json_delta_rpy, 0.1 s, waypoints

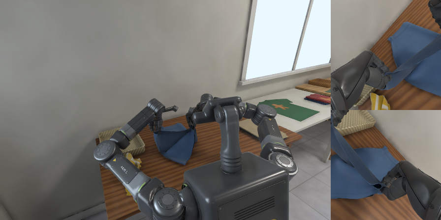R 589 -119 150, -3 -1 -100, 96 29 -3, 0, tips 15 29 123, 21 44 123, 4 45 125, -12 47 122, -28 88 110. L 589 95 173, -4 0 -100, -99 17 4, 0, tips 17 -33 123, 21 -44 124, 5 -43 123, -13 -47 122, -28 -49 109. Base. Camera -243 322 701, 86 -28 -41, -33 -94 -5

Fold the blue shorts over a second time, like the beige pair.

{"right": {"position": {"x": -2.5, "y": -1.8, "z": 0.4}, "rotation": {"roll": -0.3, "pitch": 0.0, "yaw": 0.1}, "thumb": {"thumb_x": 5.5, "thumb_y": 36.9, "thumb_z": -17.2}, "index": {"index_x": -3.1, "index_y": -18.5, "index_z": -11.2}, "middle": {"middle_x": 1.5, "middle_y": -9.7, "middle_z": -6.0}, "ring": {"ring_x": -0.1, "ring_y": 0.8, "ring_z": 0.0}, "little": {"little_x": 0.3, "little_y": 0.2, "little_z": 0.2}}, "left": {"position": {"x": -2.6, "y": 1.3, "z": 1.1}, "rotation": {"roll": 0.4, "pitch": -0.7, "yaw": -0.2}, "thumb": {"thumb_x": 3.7, "thumb_y": -35.8, "thumb_z": -18.8}, "index": {"index_x": -3.5, "index_y": 19.9, "index_z": -12.2}, "middle": {"middle_x": 0.7, "middle_y": 8.2, "middle_z": -5.2}, "ring": {"ring_x": 0.0, "ring_y": -0.6, "ring_z": 0.0}, "little": {"little_x": 0.2, "little_y": -0.8, "little_z": 0.0}}, "base": {"forward": 26.2, "left": 0.0, "turn_left": 0.0}}
